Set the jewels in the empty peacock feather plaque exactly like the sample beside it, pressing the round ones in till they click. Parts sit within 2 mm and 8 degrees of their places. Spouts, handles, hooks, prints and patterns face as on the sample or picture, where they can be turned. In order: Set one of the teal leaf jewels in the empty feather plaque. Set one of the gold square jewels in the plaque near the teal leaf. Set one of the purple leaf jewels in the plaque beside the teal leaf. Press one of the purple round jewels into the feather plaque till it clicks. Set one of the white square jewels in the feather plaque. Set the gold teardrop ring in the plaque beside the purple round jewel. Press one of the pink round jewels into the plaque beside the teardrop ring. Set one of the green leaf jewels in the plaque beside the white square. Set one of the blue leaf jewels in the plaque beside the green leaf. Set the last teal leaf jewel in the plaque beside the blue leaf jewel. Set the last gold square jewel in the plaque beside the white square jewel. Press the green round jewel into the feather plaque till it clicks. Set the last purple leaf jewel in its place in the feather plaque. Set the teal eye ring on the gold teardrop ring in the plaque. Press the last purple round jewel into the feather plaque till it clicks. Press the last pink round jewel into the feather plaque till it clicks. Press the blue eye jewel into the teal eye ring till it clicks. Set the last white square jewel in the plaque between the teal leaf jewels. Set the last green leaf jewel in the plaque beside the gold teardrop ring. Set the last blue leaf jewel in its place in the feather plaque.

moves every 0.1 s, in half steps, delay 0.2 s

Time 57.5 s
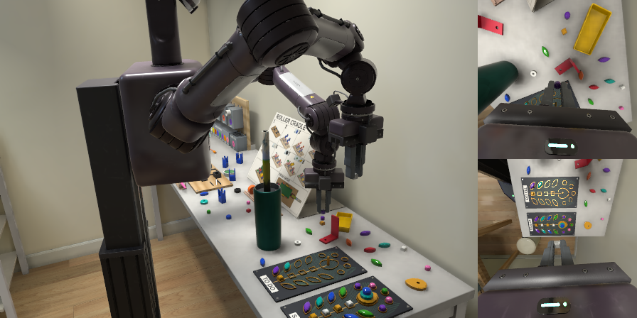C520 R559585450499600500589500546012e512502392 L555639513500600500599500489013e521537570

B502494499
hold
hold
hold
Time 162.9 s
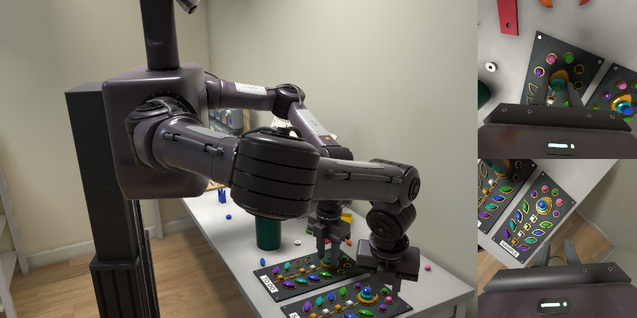C520 R567638420510596526594500465028e507543359 L551660484500600500562500422035e530558548

L523422531500484500500
L530422536500482500500e498444523
L529434538500482500500e498432519
L522452528500486500500e497448512
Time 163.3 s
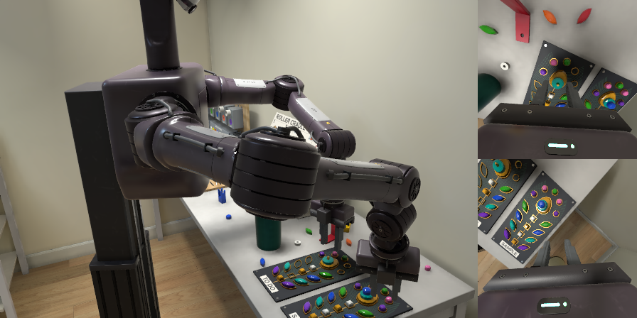C520 R567638420510596526593500465028e507543359 L556646489500600500569500427035e529549554

L514472518500490500500e497468505
L505488509
L500496504
hold
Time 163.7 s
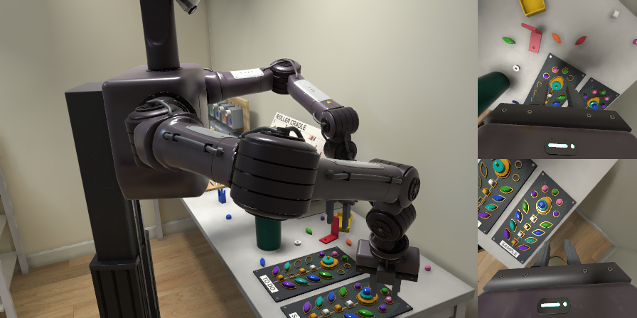C520 R567638420510596526594500465028e507543359 L560637494500600500575500434035e529540556

hold
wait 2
B500500503
B500501511
B501502522
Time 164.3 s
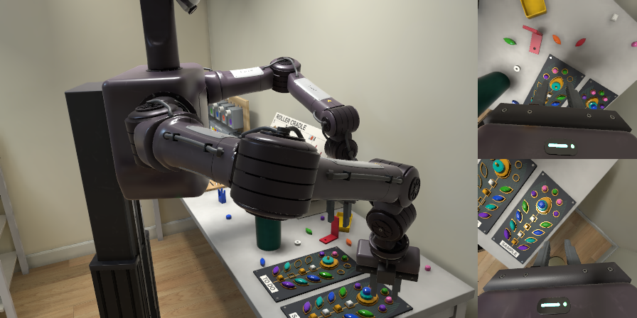C520 R567638421510596526594500465028e507543359 L560637495500600500575500434035e528540556

B502502533
B502503544
B502504554
B502505562
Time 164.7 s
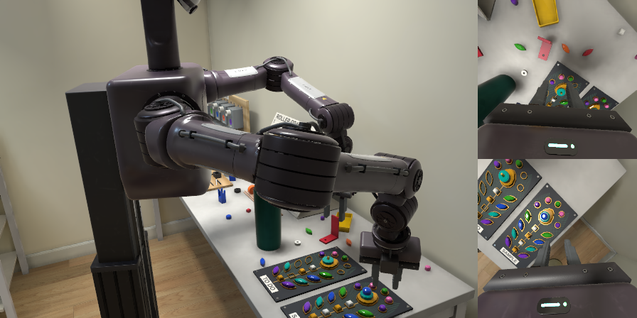C520 R573638437506596527597500476028e518543367 L558637509500600500582500443035e521540565

B503505568
B503505572
B503505575
B503505577
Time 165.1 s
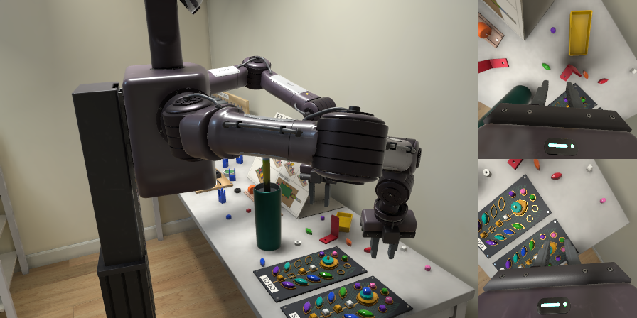C520 R579638464502596527600500494028e539543387 L550637532500600500591500459035e502540581

B503505577
B503505574
B503505570
B502505564
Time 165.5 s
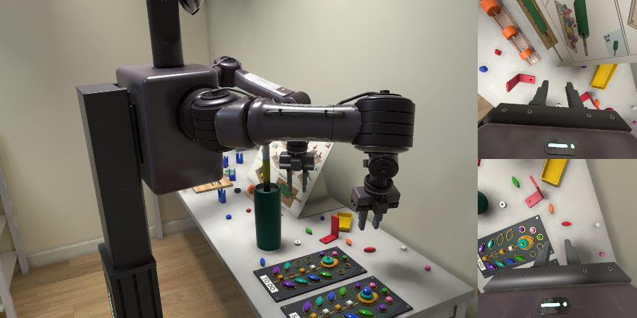C520 R579638498495596527598500517028e558543414 L535637558500600500598500482035e476540595

B502504557
B502503549
B502503539
B501502528
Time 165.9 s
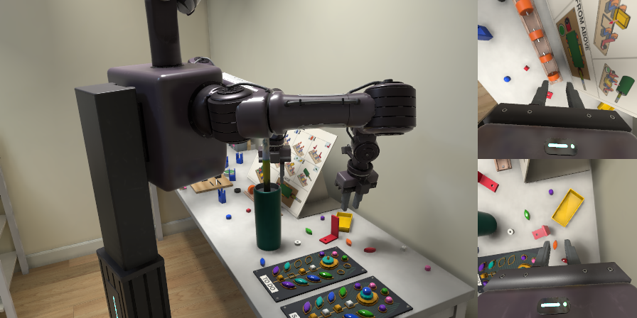C520 R573638524491596525594500535028e568543438 L519637575500600500600500500035e455540601

L498498499 B501501516
hold
hold
hold
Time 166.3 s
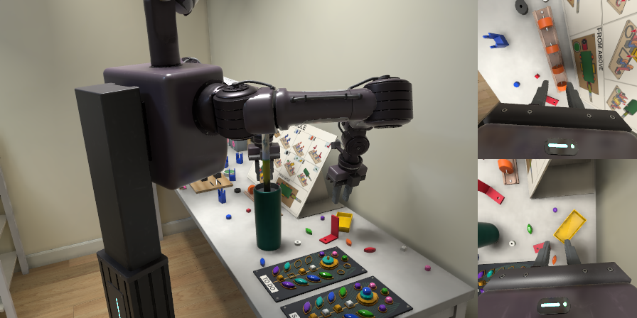C520 R570638532489596525592500540028e570543446 L513637580500600500600500505035e448540602

hold
hold
R492502512502500501500
R485508526504498502500
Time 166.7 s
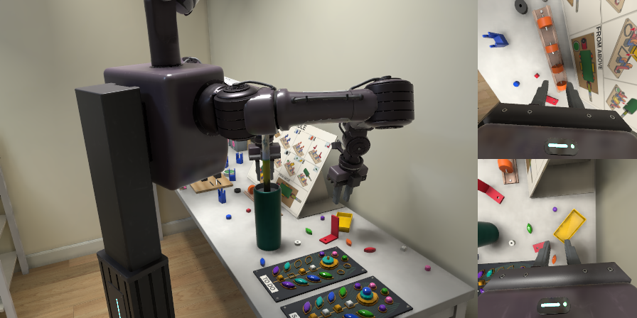C520 R570638532489596525592500540028e570543445 L514637580500600500600500505035e448540602

R477520544508496502500
R470532559512496503500
R467542566511494505500
R470548565511494505500
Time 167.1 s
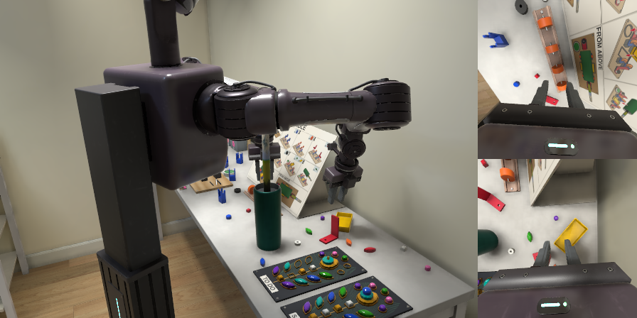C520 R566643541486594530591500542028e571546451 L513637580500600500600500505035e448540602

R475550553509496504500
R480550537508498502500e496528542
R488538521
R493524506
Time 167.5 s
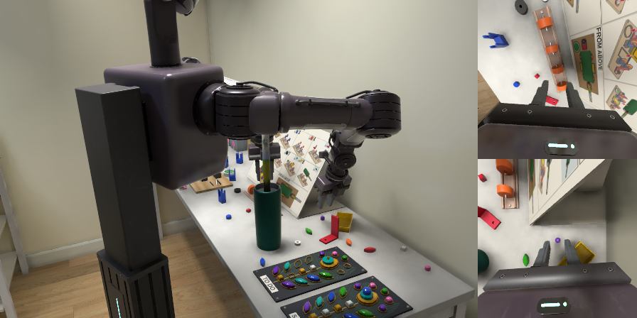C520 R561654553482592535589500545028e570553462 L513637580500600500600500505035e448540602

R498510499
hold
hold
hold
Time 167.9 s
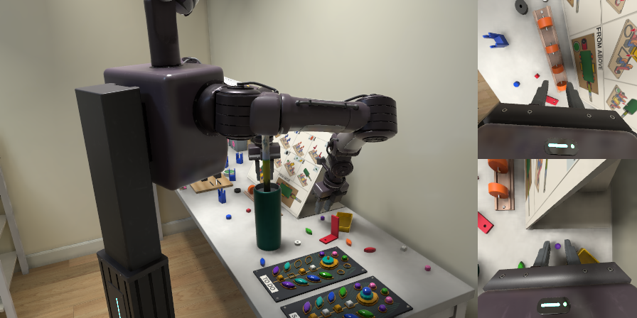C520 R560657554482592536589500545028e570555463 L513637580500600500600500505035e448540602

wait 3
R496508498500498500500
R496518500
R497522501
R500518500502500501472
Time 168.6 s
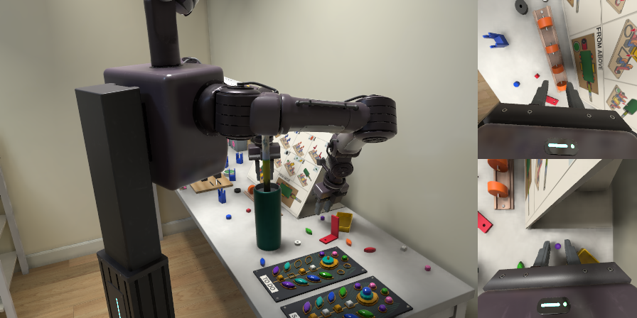C520 R560659554482592536589500546028e569556464 L513637580500600500600500505035e448540602

R498512499
R498506499500500500500
hold
hold
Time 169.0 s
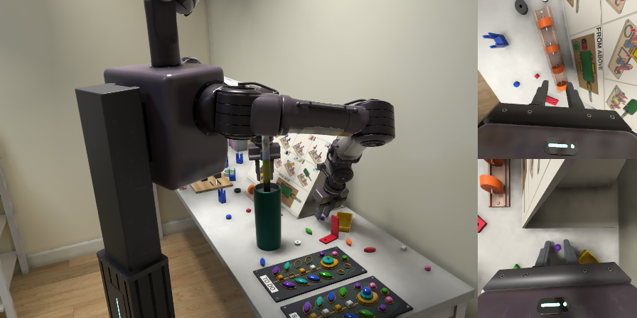C520 R560663554481591536589500546014e569558465 L513637580500600500600500505035e448540602

hold
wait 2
R497482496
R497462492
R498438475500504500500
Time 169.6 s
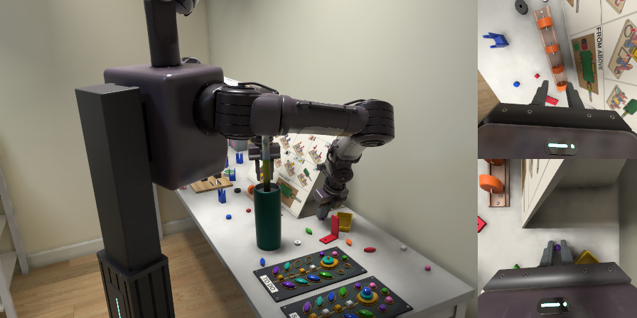C520 R560661554481591536589500546013e569557464 L513637580500600500600500505035e448540602

R494422455500506500500
R494424433500508500500e502462424
R494438418499510502500e497466417
R495458407499510502500
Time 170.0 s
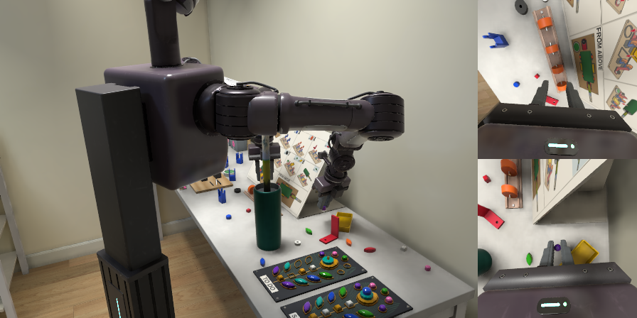C520 R560647545483591537591499542013e570550451 L513637580500600500600500505035e448540602

R494474400500512500500
R493486397500512500500
R493490397500512500500
R493496397498512499500
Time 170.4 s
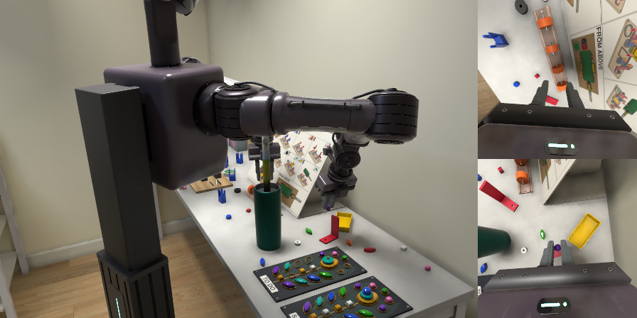C520 R559640520487591539594500533013e565547427 L514637580500600500600500505035e448540602

R493500397497512501500
R493508397499514502500
R494516400500514500500
R493528402500512500500
